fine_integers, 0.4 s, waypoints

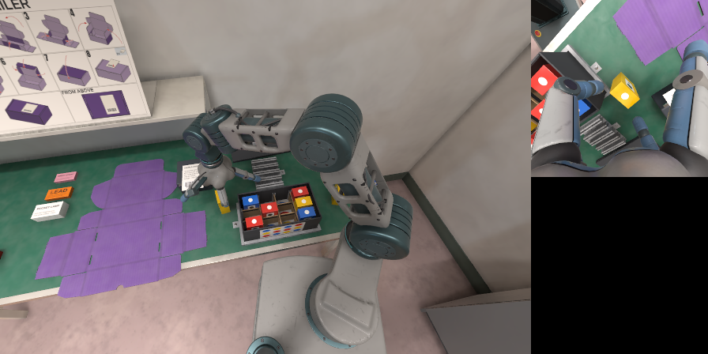R 355 355 124, -1 -1 -100, 91 41 -1, 76, tips 0 -48 157, 122 0 140, 0 48 157, -123 0 140. Base. Head 6 56. Camera 11 172 742, 56 6 -83, 11 -99 0
35524,35477,12410,-17008,-26380,127,7620,0,-4755,15748,12209,0,13990,0,4765,15706,-12254,0,13954,0,0,0,1133,9763

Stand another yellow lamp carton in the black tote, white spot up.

35588,36505,11386,-16870,-26533,15,7666,0,-4771,15704,12293,0,13911,0,4756,15677,-12387,0,13805,0,5,-1,1134,9763
